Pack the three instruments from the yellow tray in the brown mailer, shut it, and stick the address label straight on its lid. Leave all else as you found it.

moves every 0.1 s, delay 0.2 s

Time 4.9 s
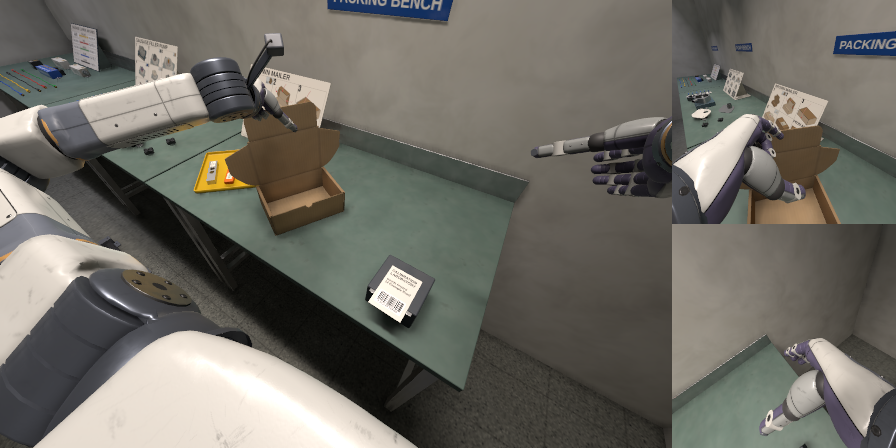C548 R586548326476564573597521513096t515488623i521606624m504606625r487607622l472604602e629534233 L472566396545576547550523416054t515500625i515407625m506457574r490460566l479461560e388546315 E534547

L529550518500517510500t500496500i500505500
L529550519500516510500t500496500i500504500
L529550520500516510500t500496500i500504500
L528550521501516510500t500496500i500504500
L526549520501517509500t500496500i500505500
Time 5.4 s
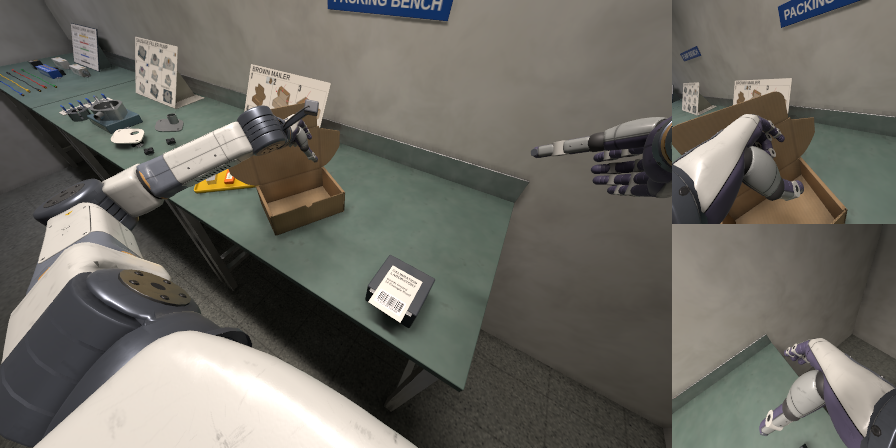C548 R586548326477564573597521513096t515488623i521606624m504606625r487607622l472604602e629534233 L486591405542584534519528406044t515494625i515414625m506457574r490460566l479461560e399574323 E534547

L524549519501518509500t500496500
L519542516502517507500i500504500e516511507
L512531511502514506500t500497500
L505517506502509503500t500499500
L501507503t500490499i501511499m500500498r500500498l500500499
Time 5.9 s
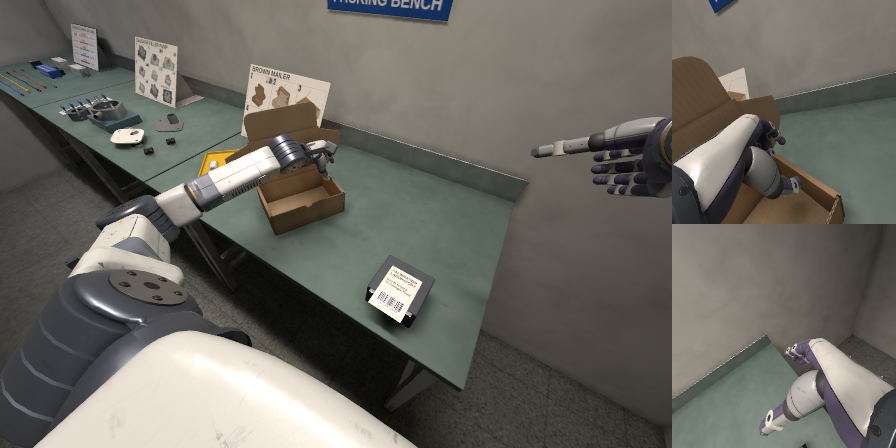C548 R586548326477564573597521513096t515488623i521606624m504606625r487607622l472604602e629534233 L498614413537590524487531406036t515489625i515420625m506457574r490460566l479461560e410587328 E534547

L500502501500501500500t500498500i499500500m501500500r500499500l501500500
Li500497500r500500501
L500499500500500500500m500500501r500500501
L499501500i500498500
L498509500
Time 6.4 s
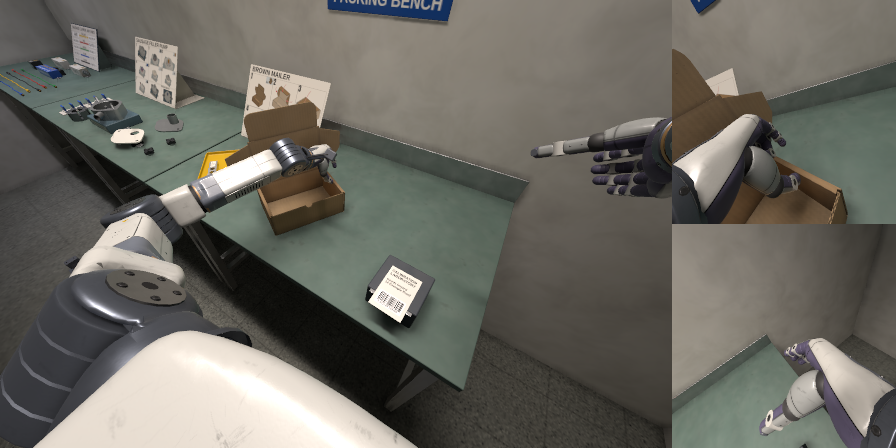C548 R586548326476564573597521513096t515488623i521606624m504606625r487607622l472604602e629534233 L499617414536590523481531407031t515485624i515422625m507457574r490460566l479461560e411587328 E534547

L497520500
L498526500
L499526500
L500518500501496500500
L501511499502491500500
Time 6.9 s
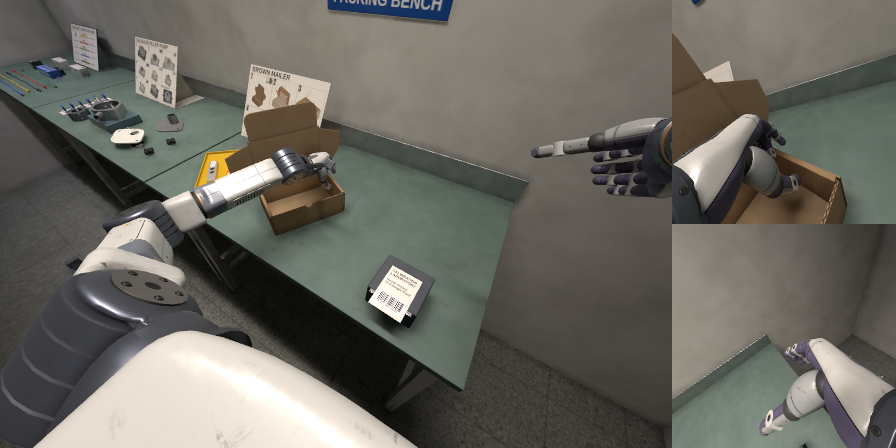C548 R586548326476564573597521513096t515488623i521606624m504606625r487607622l472604602e629534233 L498626414537590523481531407032t515486625i515421625m506457574r490460566l479461560e412590327 E534547

L502504498502487500500
L500502499503484500500
L497500502503482500500
L492501506502482500500
L484500512501481500500
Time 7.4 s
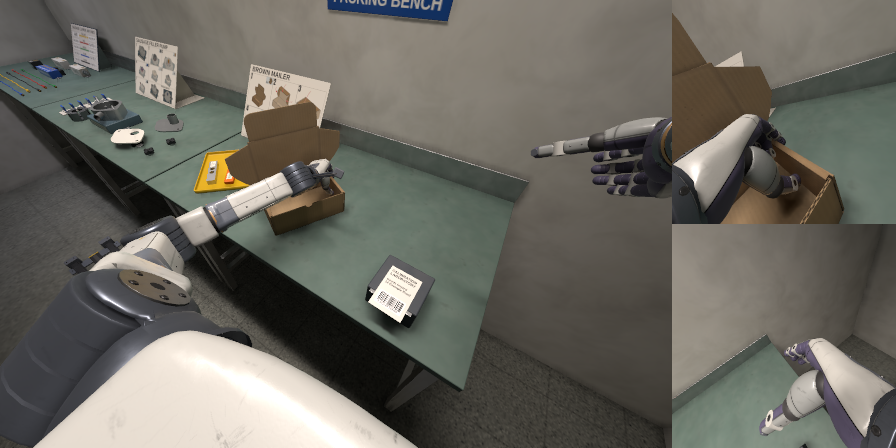C548 R586548326476564573597521513096t515488623i521606624m504606625r487607622l472604602e629534233 L497629415531589534501535406032t515486625i515421625m506457574r490460566l479461560e417600324 E534547

L478501516501480500500e513507502
L473500518500479500500
L472500518500479501500
L471500517500478501500
L471500516500479501500
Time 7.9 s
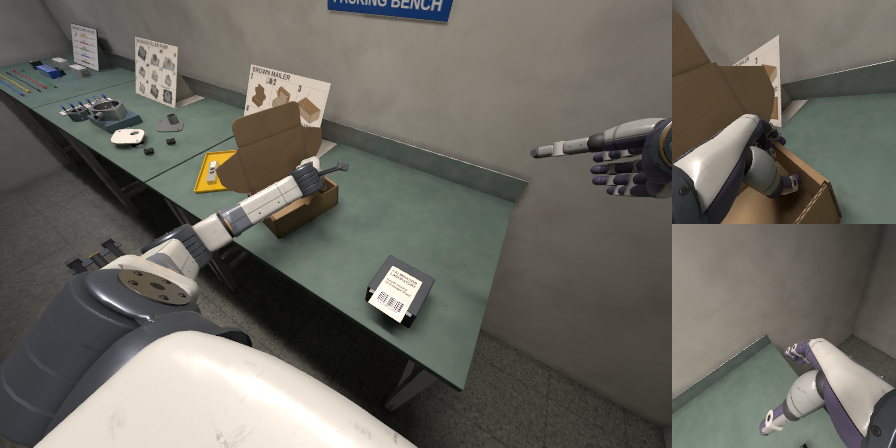C548 R586548326476564573597521513096t515488623i521606624m504606625r487607622l472604602e629534233 L488629421519589542529536411033t515486625i515420625m506457574r490460566l479461560e422603324 E534547

L472500514500481500500
L474500512500483500500
L481500508500489500500
L488500505500496500500
L494500502499505499500
